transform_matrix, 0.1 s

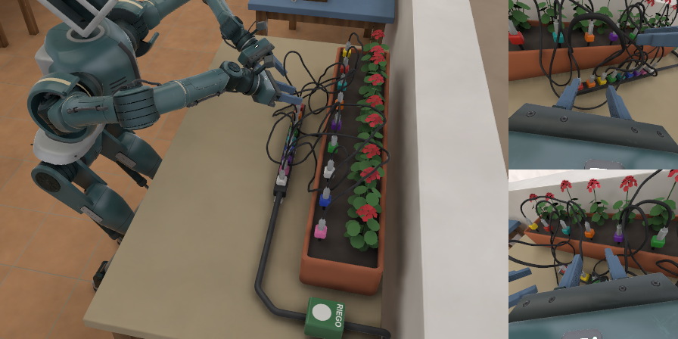R 610 19 188, 78 42 -46, 47 -88 0, 43. L 536 174 140, 78 -42 -46, -48 -88 0, 50. Base. Camera 735 -1097 1000, -15 70 -70, 98 21 0
right matrix: 0.410 0.468 0.783 0.610 0.214 -0.884 0.416 0.019 0.886 -0.003 -0.463 0.188; gripper: 0.043
left matrix: 0.406 -0.480 0.778 0.536 -0.226 -0.878 -0.423 0.174 0.886 -0.004 -0.464 0.140; gripper: 0.050
base: 0.000 0.000 0.000

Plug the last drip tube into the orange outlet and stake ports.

right matrix: 0.416 0.476 0.775 0.571 0.220 -0.880 0.422 -0.017 0.882 -0.005 -0.471 0.193; gripper: 0.046
left matrix: 0.403 -0.486 0.775 0.517 -0.229 -0.874 -0.429 0.183 0.886 -0.004 -0.464 0.160; gripper: 0.051
